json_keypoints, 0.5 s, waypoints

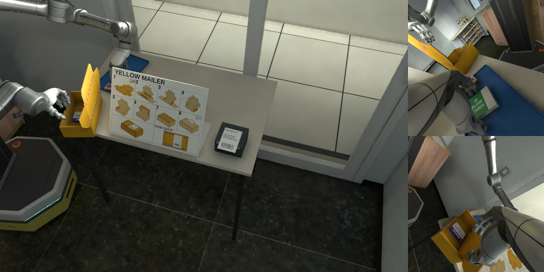R 548 -143 992, 24 15 -96, -24 97 9, 44, tips 14 20 134, 25 81 136, 7 81 136, -11 82 132. L 668 258 811, 7 -5 -100, 46 89 -1, 69, tips 12 -8 134, 25 -93 136, 7 -94 136, -11 -94 131. Base. Camera 1190 -1081 2090, -5 61 -79, 100 7 -1
{"right": {"points": [519.6, -160.7, 1107.6, 555.8, -173.8, 989.5, 540.0, -111.6, 995.4], "thumb": [13.6, 20.2, 134.5], "index": [24.9, 80.9, 135.6], "middle": [6.6, 80.9, 135.6], "ring": [-11.3, 81.5, 131.6]}, "left": {"points": [659.0, 264.6, 930.7, 688.3, 297.8, 810.6, 647.1, 219.0, 811.7], "thumb": [11.6, -8.3, 134.1], "index": [25.4, -93.4, 135.7], "middle": [6.9, -93.7, 136.0], "ring": [-10.8, -94.1, 130.7]}, "base": [0.0, 0.0, 0.000]}

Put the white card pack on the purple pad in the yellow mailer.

{"right": {"points": [519.7, -160.7, 1107.6, 555.8, -173.9, 989.4, 540.0, -111.6, 995.3], "thumb": [13.7, 20.2, 134.5], "middle": [6.5, 80.1, 135.7]}, "left": {"points": [658.9, 264.1, 930.8, 686.2, 293.1, 810.8, 649.4, 222.7, 811.7], "thumb": [12.6, -12.3, 134.1], "index": [24.7, -89.4, 135.7], "middle": [6.9, -86.9, 135.0], "ring": [-11.8, -88.2, 131.7]}, "base": [0.0, -0.1, 0.000]}
